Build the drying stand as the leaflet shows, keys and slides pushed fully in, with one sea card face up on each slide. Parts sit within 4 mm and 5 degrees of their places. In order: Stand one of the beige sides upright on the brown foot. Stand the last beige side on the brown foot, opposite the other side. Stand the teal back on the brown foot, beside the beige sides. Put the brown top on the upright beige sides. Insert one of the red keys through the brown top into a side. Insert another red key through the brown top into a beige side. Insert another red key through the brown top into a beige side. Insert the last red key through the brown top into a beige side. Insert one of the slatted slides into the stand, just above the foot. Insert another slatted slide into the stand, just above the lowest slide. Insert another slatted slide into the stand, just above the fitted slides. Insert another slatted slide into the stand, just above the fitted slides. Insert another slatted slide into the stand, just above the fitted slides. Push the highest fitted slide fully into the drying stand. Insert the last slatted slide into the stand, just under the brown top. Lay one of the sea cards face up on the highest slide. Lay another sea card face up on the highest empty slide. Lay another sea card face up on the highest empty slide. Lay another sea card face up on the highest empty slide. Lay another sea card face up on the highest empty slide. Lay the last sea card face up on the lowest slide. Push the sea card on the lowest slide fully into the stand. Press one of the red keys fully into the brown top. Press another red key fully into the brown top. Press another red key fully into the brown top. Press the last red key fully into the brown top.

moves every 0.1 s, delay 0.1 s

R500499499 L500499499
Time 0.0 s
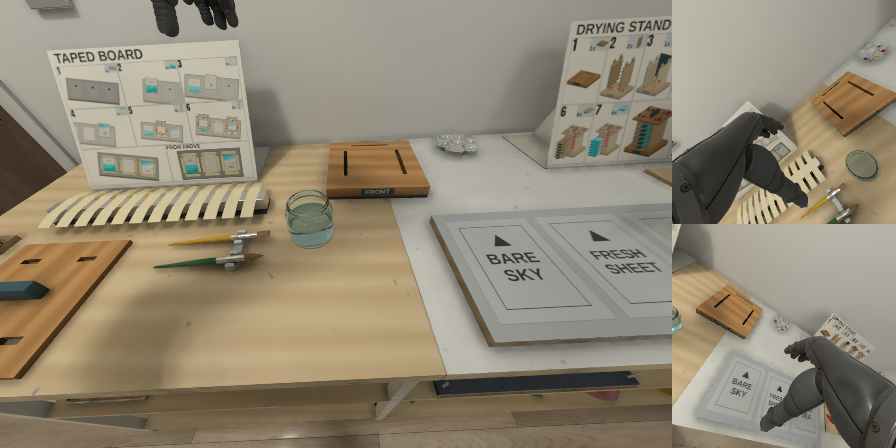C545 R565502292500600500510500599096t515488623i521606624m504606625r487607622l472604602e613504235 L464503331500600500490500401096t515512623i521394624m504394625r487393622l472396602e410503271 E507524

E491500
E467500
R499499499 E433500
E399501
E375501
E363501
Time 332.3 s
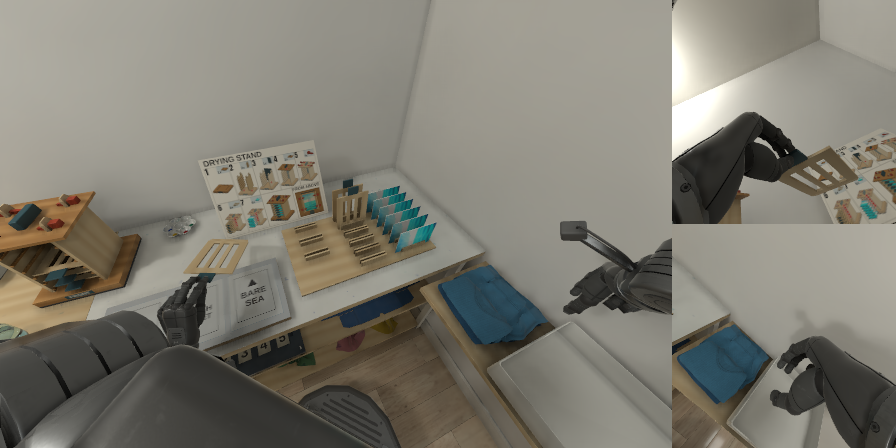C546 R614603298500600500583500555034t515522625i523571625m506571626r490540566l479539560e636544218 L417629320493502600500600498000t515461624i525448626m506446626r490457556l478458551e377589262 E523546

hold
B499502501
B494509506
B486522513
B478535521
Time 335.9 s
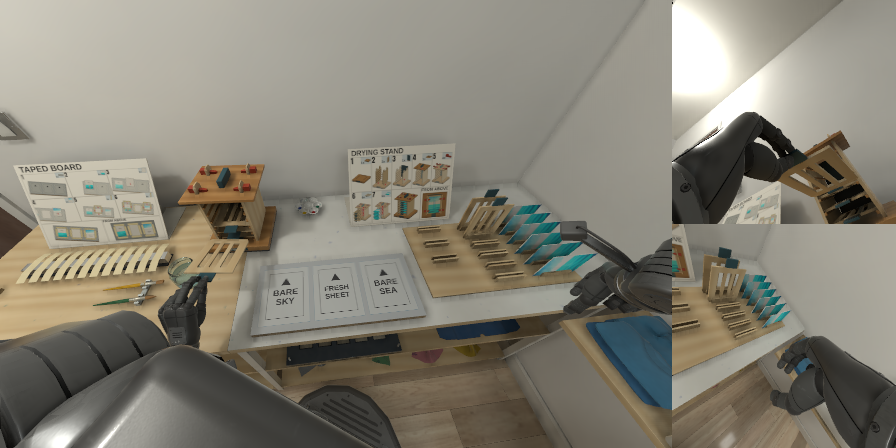C546 R614603298500600500583500555034t515522625i523571625m506571626r490540566l479539560e636544218 L417628321493503600501600498000t515461624i524448626m506446625r490457556l478458551e377588262 E523546

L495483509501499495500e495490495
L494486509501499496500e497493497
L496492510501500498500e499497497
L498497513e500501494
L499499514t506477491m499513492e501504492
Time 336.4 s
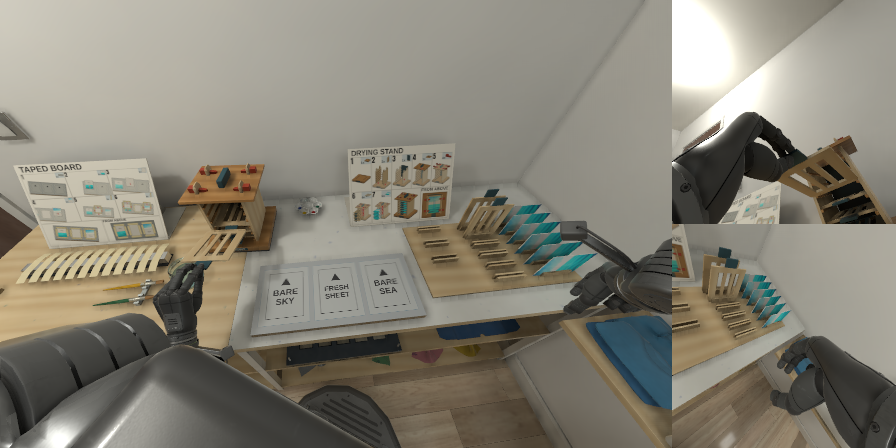C546 R614603298500600500583500555034t515522625i523571625m506571626r490540566l479539560e636544218 L415622326493502600507600498000t515461624i524448626m506446625r490457556l478458551e375585260 E523546

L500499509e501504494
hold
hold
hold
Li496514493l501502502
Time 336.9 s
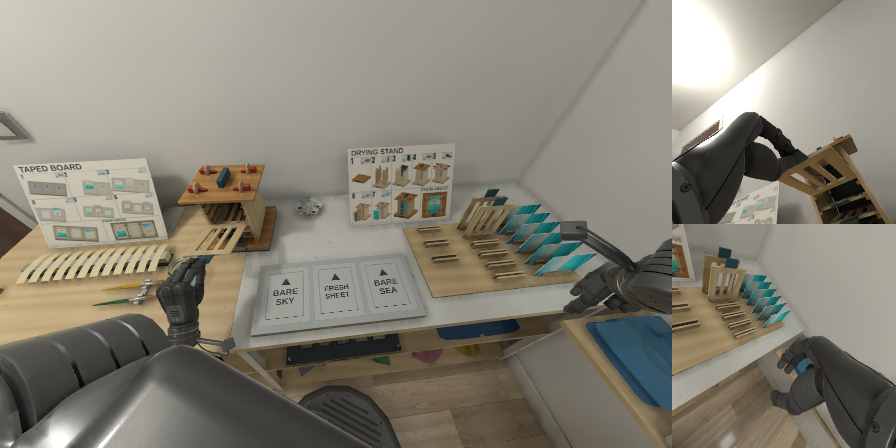C546 R614603298500600500583500555034t515522625i523571625m506571626r490540566l479539560e636544218 L414622329493502600507600498000t516462624i524448626m509447625r490457556l478458551e376587258 E523546

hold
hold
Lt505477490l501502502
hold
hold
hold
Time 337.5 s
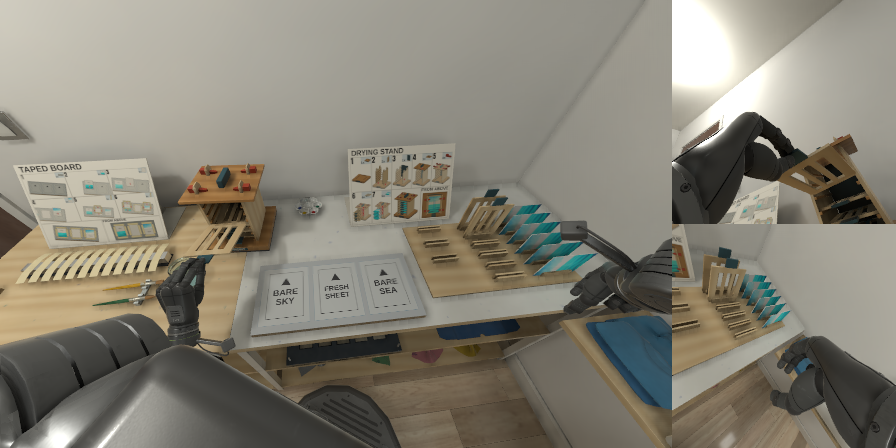C546 R614603298500600500583500555034t515522625i523571625m506571626r490540566l479539560e636544218 L414622329493502600507600498000t516462624i523448625m509447625r490457556l479461553e376586258 E523546

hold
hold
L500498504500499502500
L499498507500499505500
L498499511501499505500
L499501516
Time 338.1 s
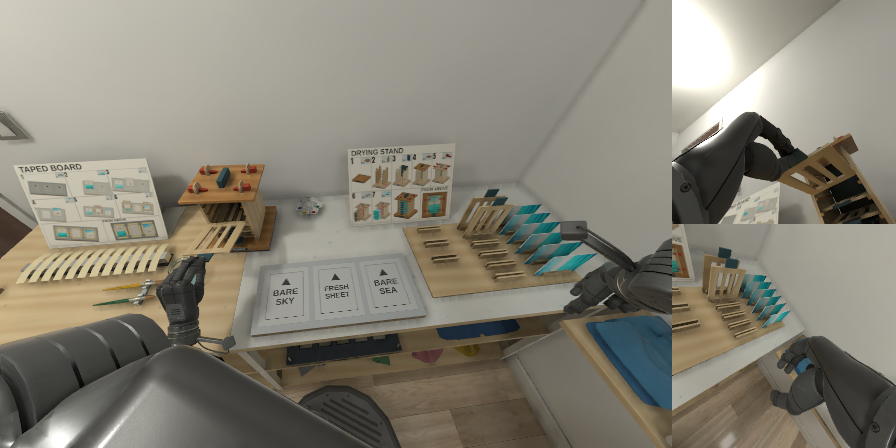C546 R614603298500600500583500555034t515522625i523571625m506571626r490540566l479539560e636544218 L414621330492502600504600498000t516461624i523447626m509447625r490457556l479461554e376586259 E523546

L499505526
L499509535497500500500
L498512541493500500500
L498513543491500499500
L497513545491500499500
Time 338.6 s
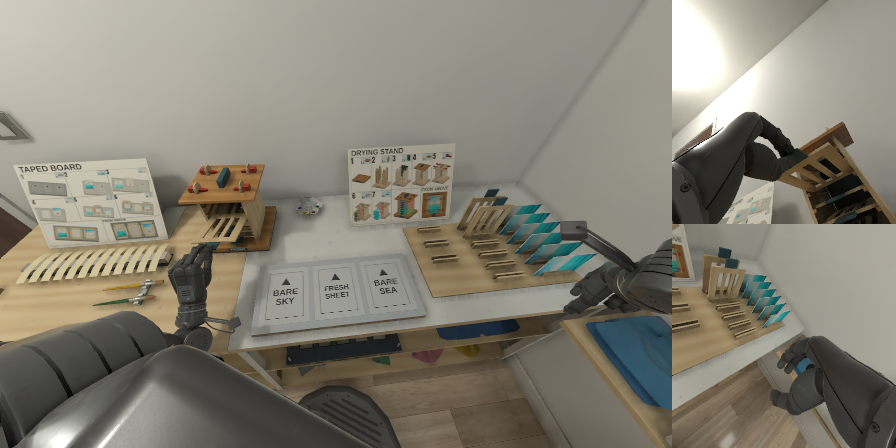C546 R614603298500600500583500555034t515522625i523571625m506571626r490540566l479539560e636544218 L413625344491505599502600495000t517462624i523448625m509447625r490457556l479461554e378590263 E523546

L497512545492500499500
L498510545493500499500
L498510542494500499500
L498509534496500500500
L499508525
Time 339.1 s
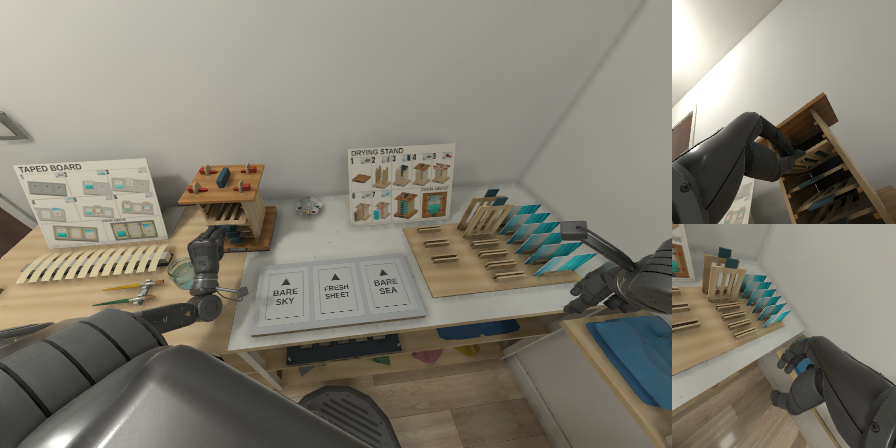C547 R614603298500600500583500555034t515522625i523571625m506571626r490540566l479539560e636544218 L411631367492517598504599483000t516463624i523448625m509448624r490457556l479461554e382596270 E523546

L500504514
hold
L500500500499500500500
hold
hold
hold
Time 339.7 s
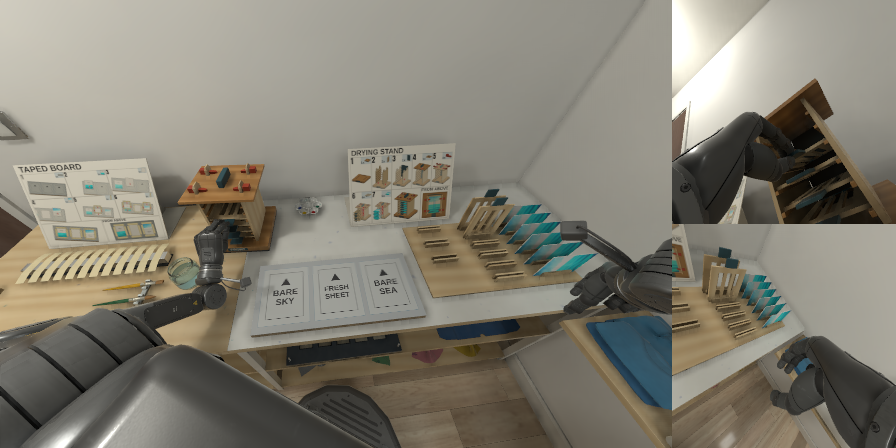C547 R614603298500600500583500555034t515522625i523571625m506571626r490540566l479539560e636544218 L411634374492519598503598481000t516463624i523449625m509448624r490457556l479461554e384599272 E523546

hold
Lt502487496i498507497m498506497
Lt500501500i500501500m500501500
Li500499500m500499500
Lt500501500i500498500m501498500
L501500500t500501500i500498500m500498500
Lt500502500i500497500m500497500
Lt500504500i500493500m500494500r500502503l500500502
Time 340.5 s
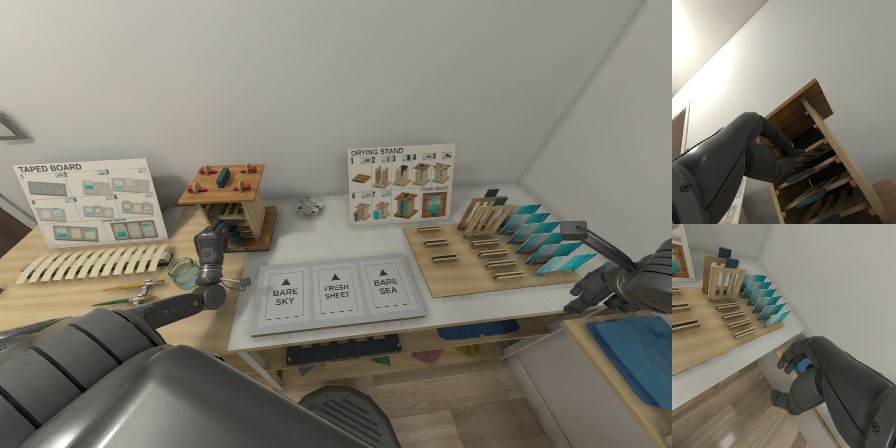C547 R614603298500600500583500555034t515522625i523571625m506571626r490540566l479539560e636544218 L411634374492519598503598481005t516465625i523446625m509445624r490457556l479461554e384599272 E523546

Lt499501499i500493499m498494500r500501503l500500503
Li500495500r500502507
Lt499499500m498499501
Li500500501r500500504l500500502
Lr500500502
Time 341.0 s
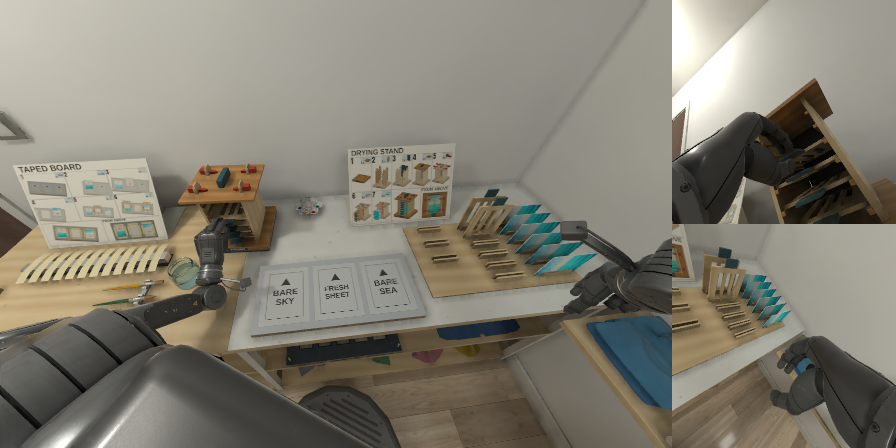C547 R614603298500600500583500555034t515522625i523571625m506571626r490540566l479539560e636544218 L411634374492519598503598481013t515467624i523439625m507439625r490459563l479461557e384599272 E523546

Lr500500502
Ll501500502
hold
Lr500501501
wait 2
L501499491
L502499482
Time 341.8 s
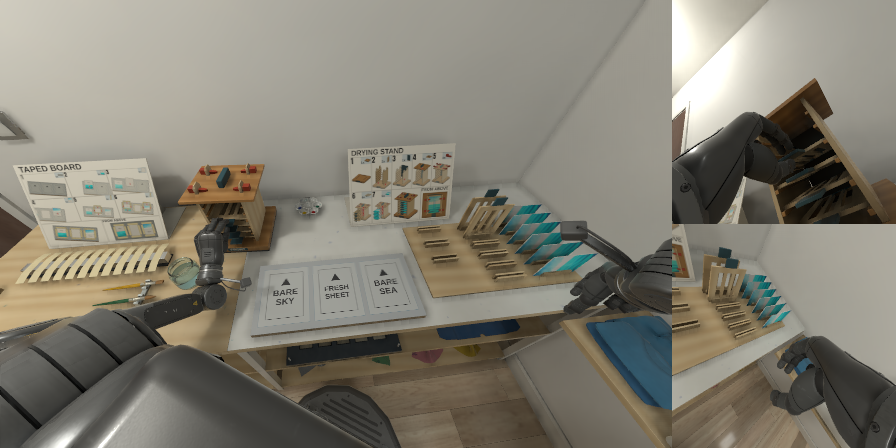C547 R614603298500600500583500555034t515522625i523571625m506571626r490540566l479539560e636544217 L411634373492519598503598481013t515467625i523439626m507439625r490460566l479461560e384599272 E523546

L505499473
L508498470500499500500
L516496474500498500500
L524494482501496501500
L535493484501494501500
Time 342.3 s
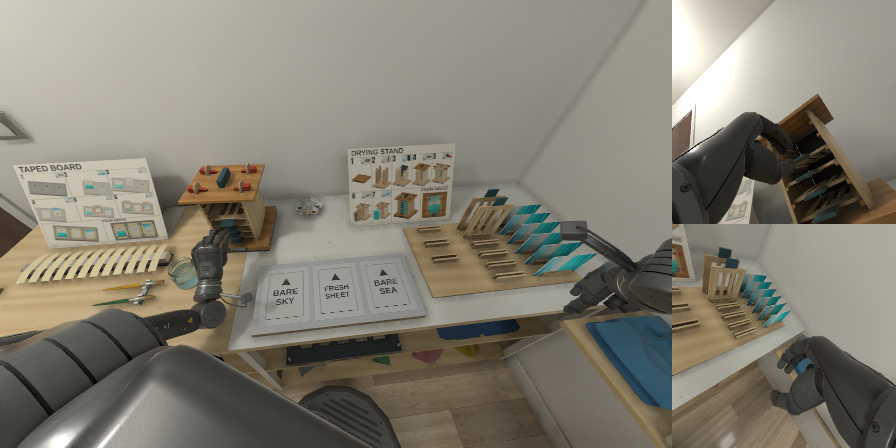C546 R614603298500600500583500555034t515522625i523571625m506571626r490540566l479539560e636544218 L416633361490519598504598481013t515467625i523439626m507439625r490460566l479461560e382596267 E523546

L545493481501493501500e515525491
L550492479501491501500
L551492478501490501500
L553493479499489501500
L554495481498487500500
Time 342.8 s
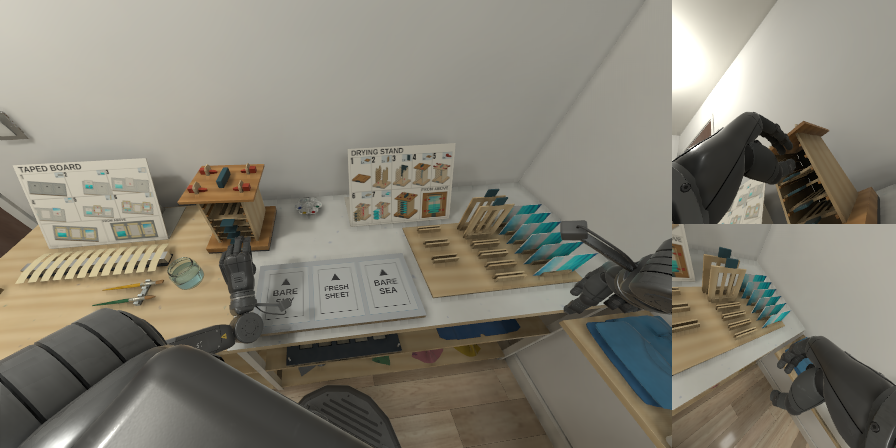C547 R614603298500600500583500555034t515522625i523571625m506571626r490540566l479539560e636544218 L438629350474518595505598483013t515467625i523439626m507439625r490460566l479461560e391610261 E523546

L555496489496486499500
L556496498493485498500
L555492509490487497500
L553487518488489496500e569525516
L549482524486491494500e567516525
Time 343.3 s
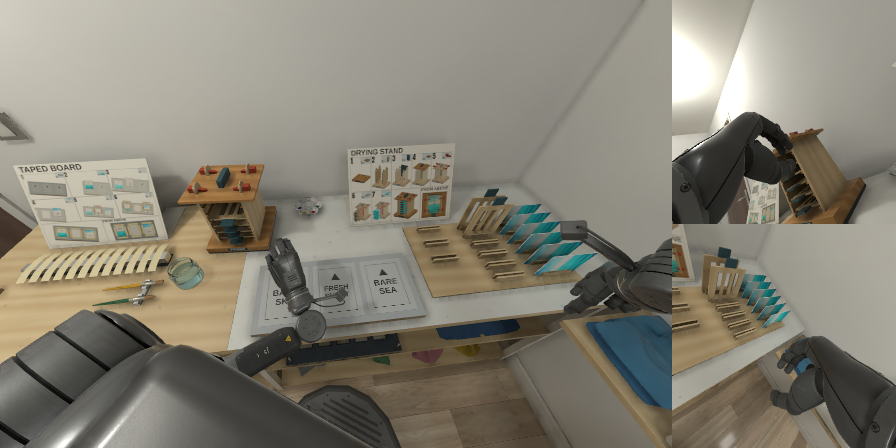C546 R614603298500600500583500555034t515522625i523571625m506571626r490540566l479539560e635544218 L465627348452530583514595473013t515467625i523439626m507439625r490460566l479461560e421632259 E523546

L544478527485491493500e562507536
L536474529485492492500e558500538
L528473530485493491500e556495534
L518472530485494489500e552491530
L510472531486494489500
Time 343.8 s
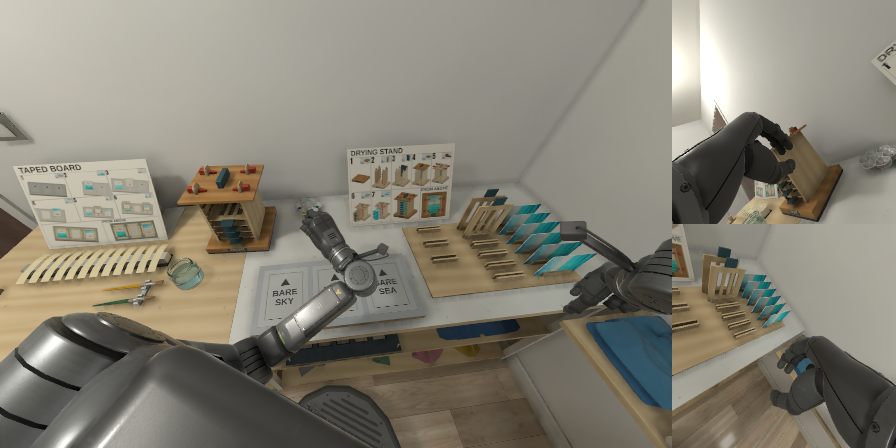C547 R614604298500600500583500555034t515522625i523571625m506571626r490540566l479539560e635544218 L485616362447556563532583453013t515467625i523439626m507440625r490460566l479461560e453635275 E523546

L502474529487495489500e535483533
L496478526488495490500e521481536
L493483521491496491500e511483531
L493487515494497494500
L495493507497499497500
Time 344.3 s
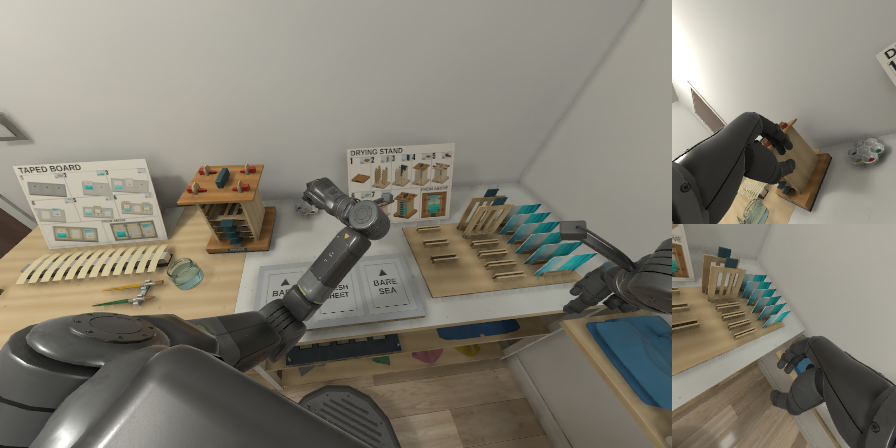C547 R613603298500600500583500555034t515522625i523571625m506571626r490540566l479539560e635544217 L485606374454576545549564442013t515467625i523439626m507440625r490460566l479461560e469627292 E523546

hold
hold
hold
hold
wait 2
L497499499
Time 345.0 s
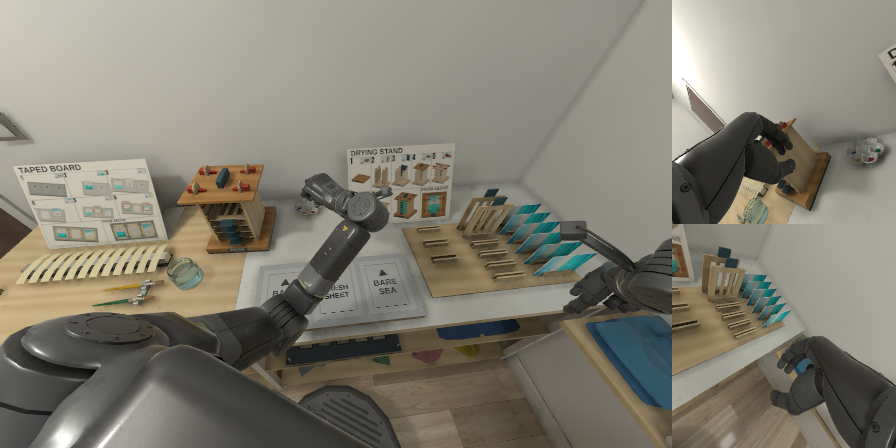C547 R613603298500600500583500555034t515522625i523571625m506571626r490540566l479539560e635544217 L485605375455578544550563441013t515467625i523439626m507440625r490460566l479461560e470625294 E523546

hold
hold
L498500500
hold
B501499498
B505493487
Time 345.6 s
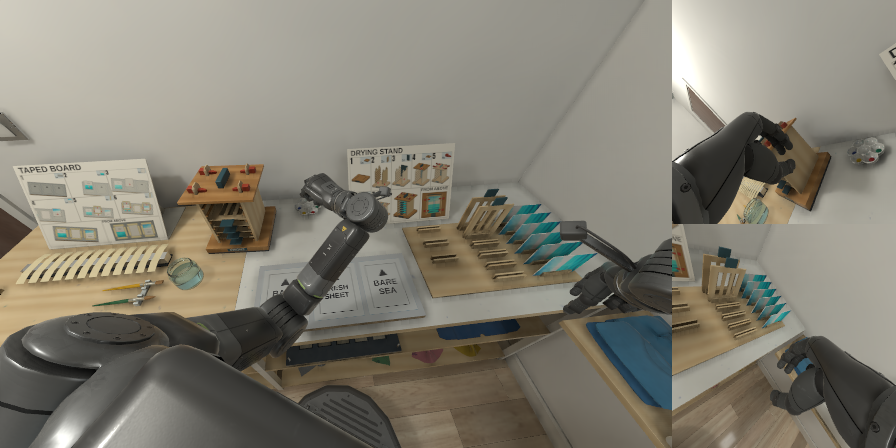C547 R614603298500600500583500555034t515522625i523571625m506571626r490540566l479539560e635544218 L484605375455578544550563441013t515467625i523439626m507440625r490460566l479461560e469626294 E523546

L499499499 B512484469
B518474452
B523467441
B524465438
B523468441
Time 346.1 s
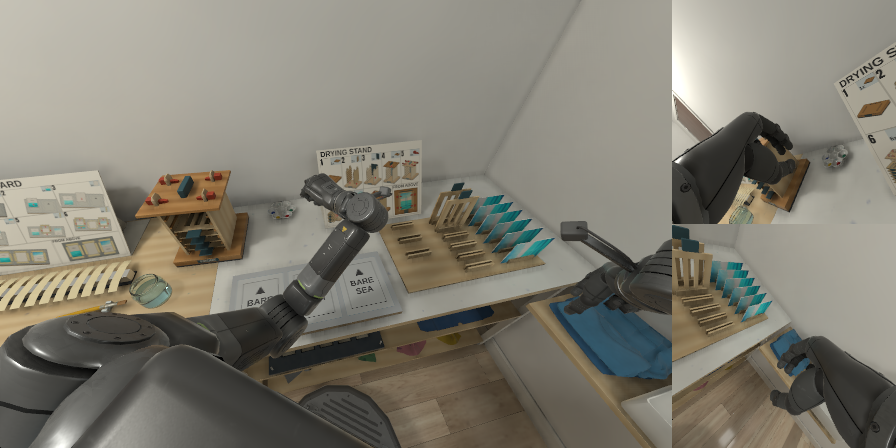C547 R614603298500600500583500555034t515522625i523571625m506571626r490540566l479539560e637544217 L485605375455578544551563441013t515467625i523439626m507440625r490460566l479461560e471626294 E523546

B518474452
B511483469
L492499498500500499500 B505492485
B507495486
B516489471
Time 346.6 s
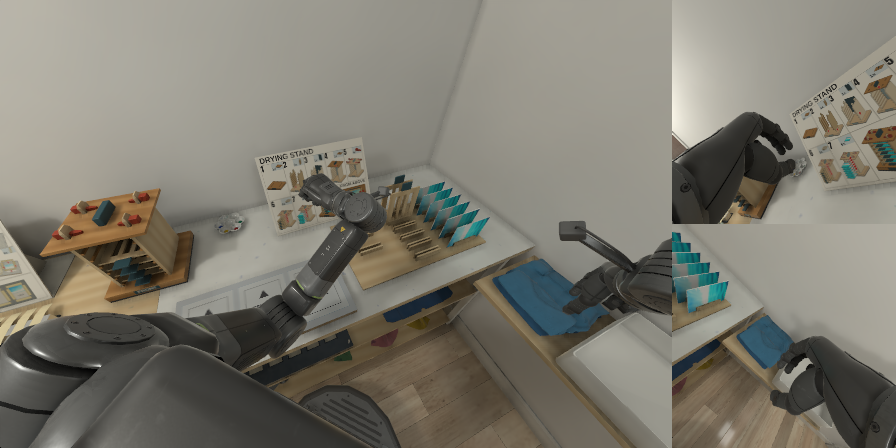C547 R612604298499600500583500555034t515522625i523571625m506571626r490540566l479539560e633544217 L483605375454578544550563441013t515467625i523439626m507440625r490460566l479461560e467626294 E523546

B525481452
B531475441
B533472437
B531474441
B525480452
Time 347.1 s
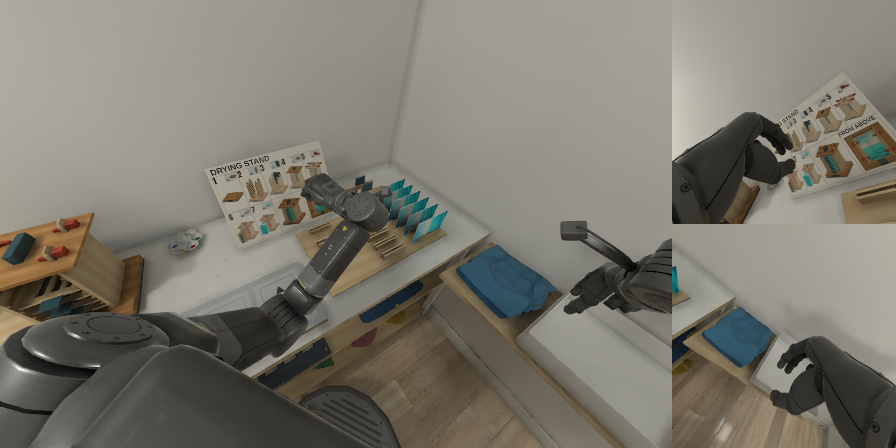C547 R614604298500600500583500555034t515522625i523571625m506571626r490540566l479539560e635544217 L485605375455578544550563441013t515467625i523439626m507440625r490460566l479461560e470625294 E523546

B516487468
hold
hold
hold
hold
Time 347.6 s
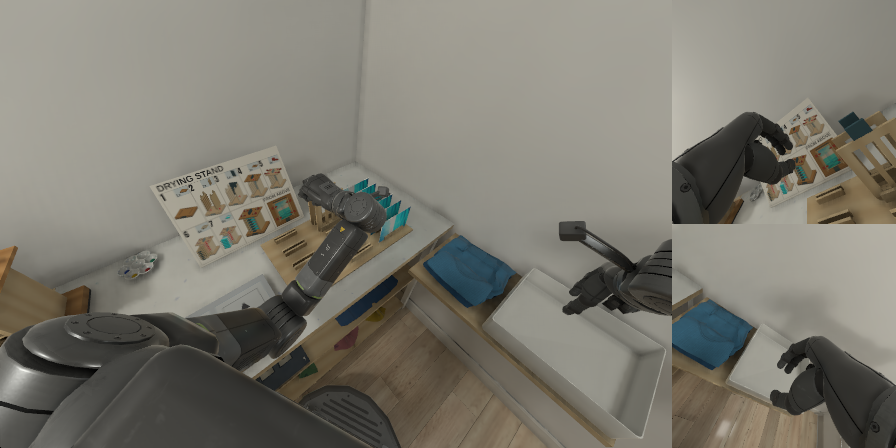C547 R613603298500600501583500555034t515522625i523571625m506571626r490540566l479539560e635544218 L483605375455578544551563441013t515467625i523439626m507440625r490460566l479461560e469626294 E523546

hold
hold
hold
hold
hold
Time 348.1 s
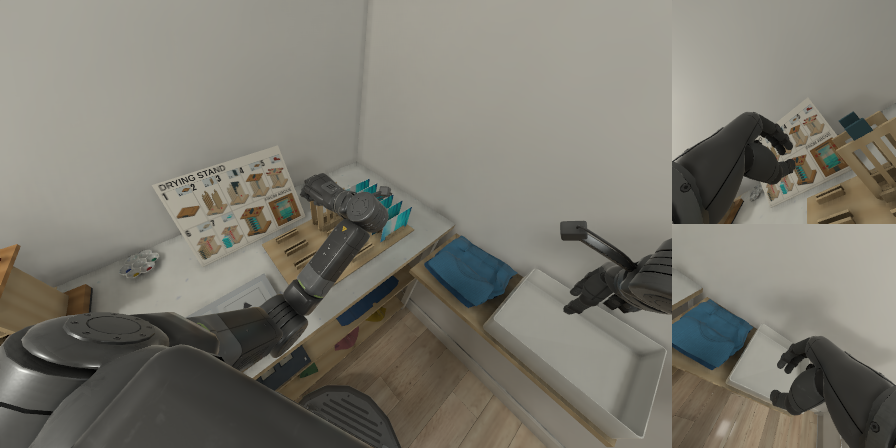C547 R614604298500600500583500555034t515522625i523571625m506571626r490540566l479539560e635544217 L484605375455578544550563441013t515467625i523439626m507440625r490460566l479461560e469626294 E523546

R498498499 L498499499
hold
hold
hold
hold
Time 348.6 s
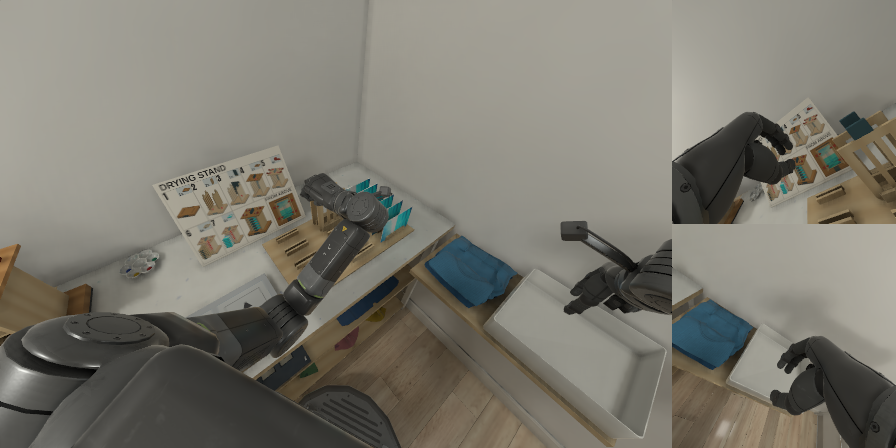C547 R614603298500600500583500555034t515522625i523571625m506571626r490540566l479539560e635544217 L485605375455578544551563441013t515467625i523439626m507440625r490460566l479461560e470626294 E523546

hold
hold
L500497500497499499500t500505500i501496500m499495500e503496505
L501494500494497497500t500509500i501492500m499491500e506491512
R499499500 L505486501491495495500e512482522
L508478503488494493500m500495500e517473531
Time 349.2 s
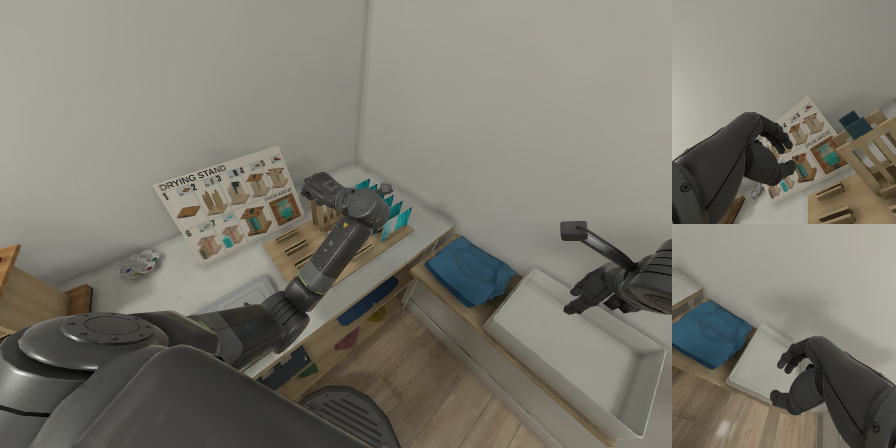C547 R614603298500600500583500555034t515522625i523571625m506571626r490540566l479539560e635544217 L485604375456581538554558439024t515473625i524434626m506434625r490460566l479461560e472622299 E523546

L513472509485494492500e526463534
L516473516484495491500e537459527
L517485526484498489500e532459523
L515501534485501488500e516463524
L508516541488504486500e496471526
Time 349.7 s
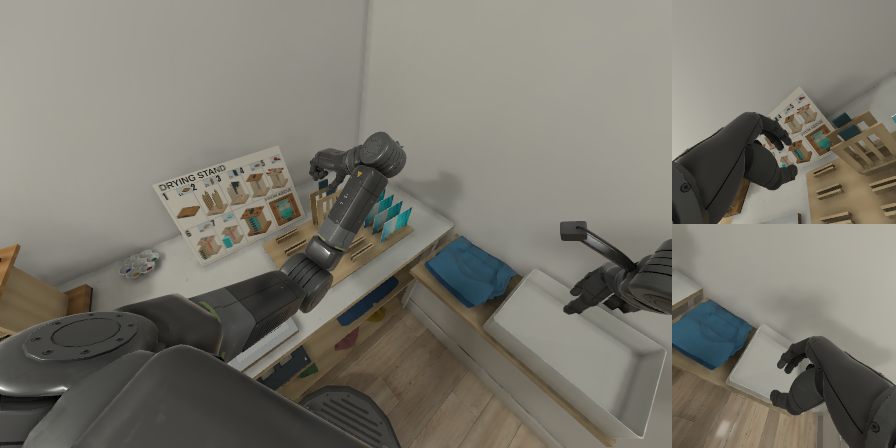C547 R614604298500600500583500555034t515522625i523571625m506571626r490540566l479539560e635544217 L493594381466593514565534432030t515476625i524431626m506430625r490460566l479461560e484606311 E523546

L502526545491506484500e483478525
L497530544494507483500e480485520
L496529539497506484500e485490513
L496524530499505487500
L497516520500504491500
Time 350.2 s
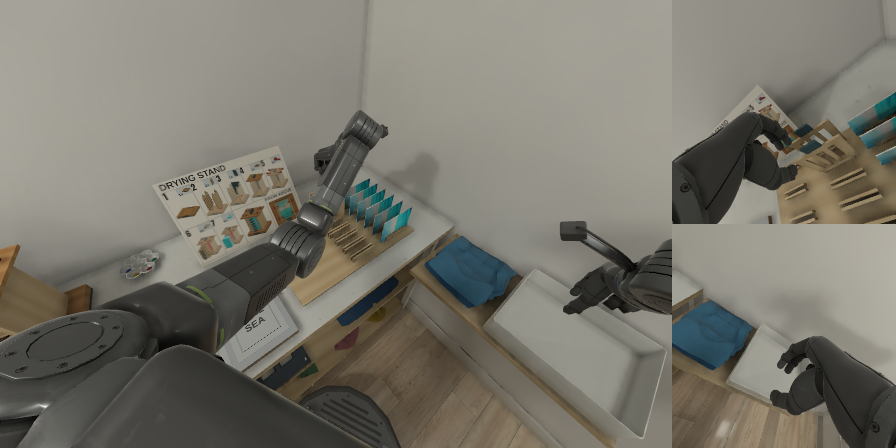C547 R614604298500600500583500555034t515522625i523571625m506571626r490540566l479539560e635544217 L496606402491600500564506423030t515476625i524431626m506430625r490460566l479461560e479595321 E523546

L497508510501502495500
hold
L498500500501500499500
hold
hold
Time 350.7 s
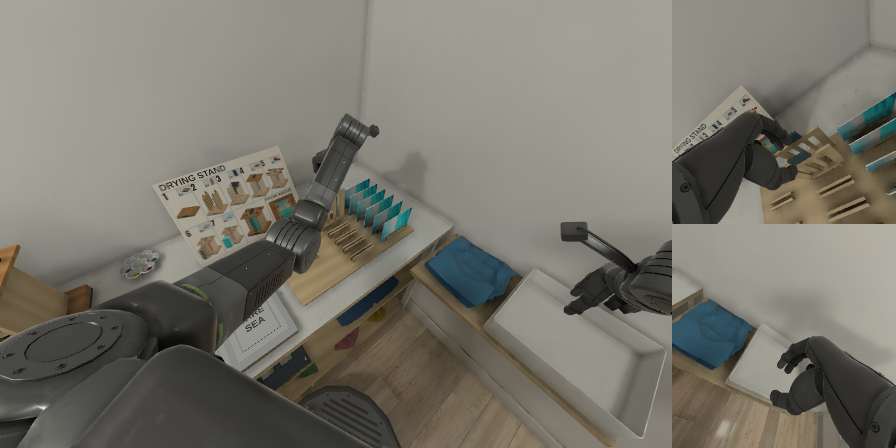C547 R614604298500600500583500555034t515522625i523571625m506571626r490540566l479539560e635544217 L496611407500600500561500421030t515476625i524431626m506430625r490460566l479461560e477594323 E523546

hold
hold
L497504501t500494500i499507500m500505500
L496510502
L496517501499500500500t500494500i500507500m500505500
L498521500t500495500i500507500m500505500
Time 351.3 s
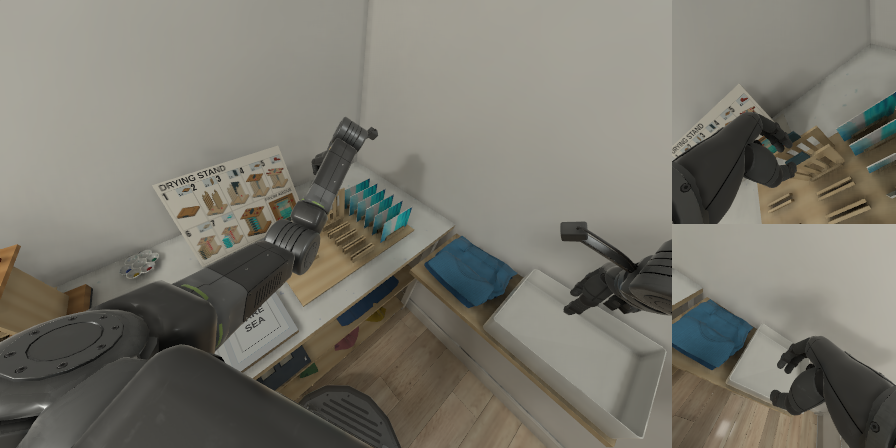C547 R614604298500600500583500555034t515522625i523571625m506571626r490540566l479539560e635544217 L495614408500600500561500421020t515471625i523437626m506435625r490460566l479461560e477595322 E523546

L498518500t500495500i500507500m500505500
L499513499t500495500i500507500m500505500
L499506499t500495500i500507500m500506500
Lt500495500i500506500m500505500
Lt500495500m500506500
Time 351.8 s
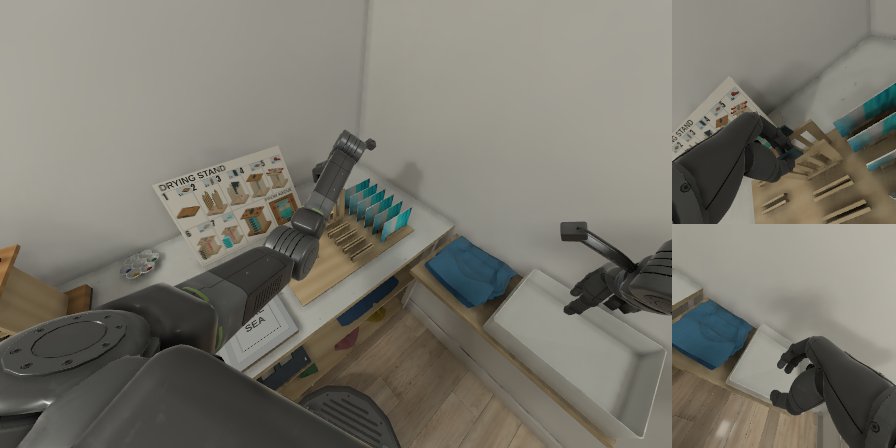C547 R614604298500600500583500555034t515522625i523571625m506571626r490540566l479539560e635544217 L495621408500600499561500421005t515464625i524446627m506442626r490460566l479461560e476598321 E523546

Lt500499500m500506500
Lt500494498i499506498m500502499
Lt501484494i497511496m500505496r500499498l500499498
Lt503474489i496514494m499508494r500500497l500500497
Lt503472488i495516493m499510494l501500497
Lr500500497l501500497
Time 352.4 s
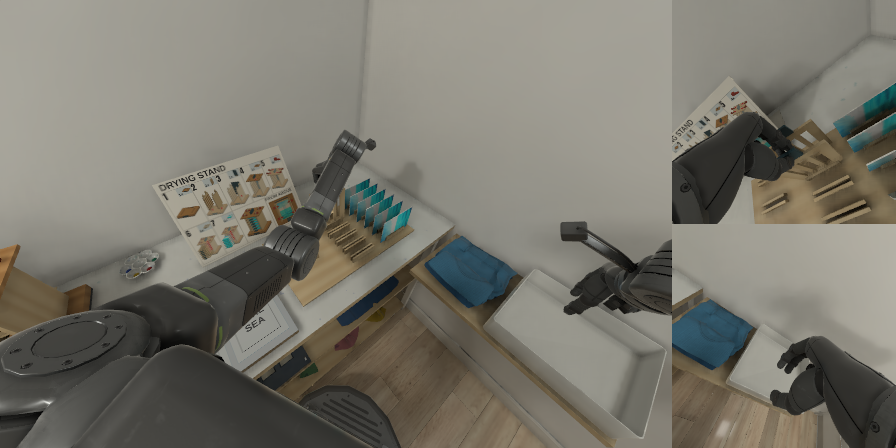C547 R614604298500600500583500555034t515522625i523571625m506571626r490540566l479539560e635544217 L495621408500600499561500421000t515462624i524448626m506447624r490460564l479461558e476598321 E523546

Lr500500497
Lt504474489l500500497
Lr500500497l500500498
L498497499
L498489499m500509495r500499497l500499498
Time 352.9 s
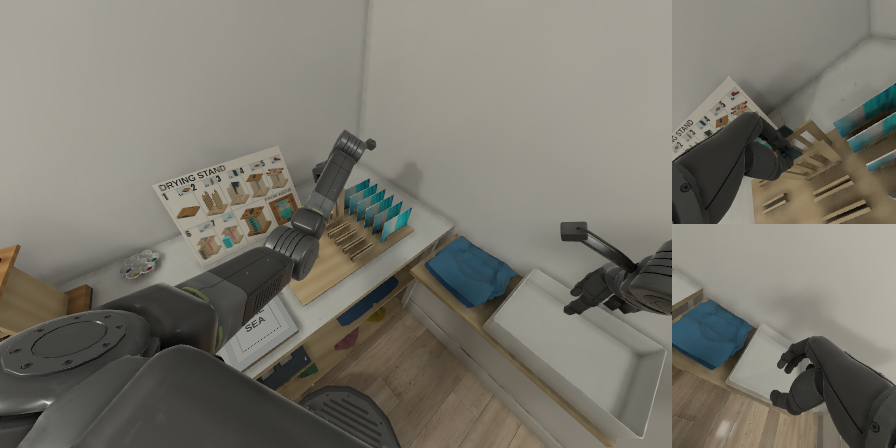C547 R614604298500600500583500555034t515522625i523571625m506571626r490540566l479539560e635544217 L495621408500600499561500421000t514462624i521448626m506447624r491460560l479461554e476598321 E523546

L498480499
L499471499
L500469497501501500500r499499498l500499499
L502475494502503499500
L504487489503505498500
